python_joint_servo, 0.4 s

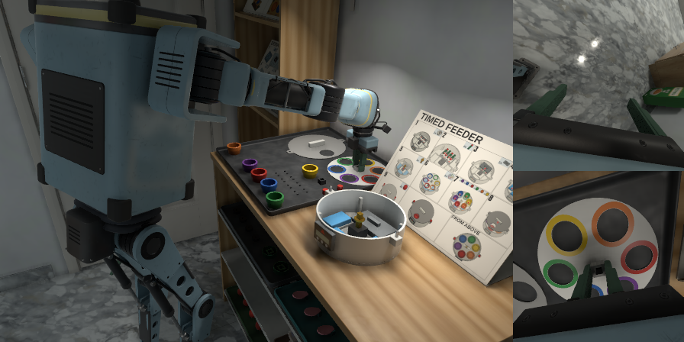R joints 82 32 -87 35 86 -72 -146, 592 -415 823, -1 -1 -100, -51 -86 1, 23. L joints 29 18 -119 36 -91 45 -122, -17 321 458, -62 17 -76, -26 87 41, 110. Torso joints 495. Base. Camera -585 -829 1454, 71 52 -47, 58 -81 -1
right.servo_j([1.436, 0.555, -1.514, 0.616, 1.496, -1.253, -2.543])
right.gripper.move(0.023)
left.servo_j([0.515, 0.318, -2.076, 0.625, -1.587, 0.784, -2.128])
left.gripper.move(0.110)
torso.move(0.495)
base.move(0.000, 0.000, 0.000)

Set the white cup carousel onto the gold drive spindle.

right.servo_j([1.457, 0.592, -1.512, 0.688, 1.486, -1.280, -2.506])
right.gripper.move(0.017)
